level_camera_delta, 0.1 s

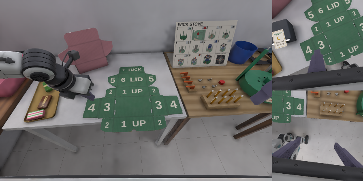R 396 255 173, 0 100 0, 100 0 0, 128. L -201 420 294, 11 95 30, 98 -4 -21, 0. Base. Head 0 52. Camera 569, 0 78 62, 100 0 0

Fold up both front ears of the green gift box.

R500500500 L502515467478482504500 B500500500
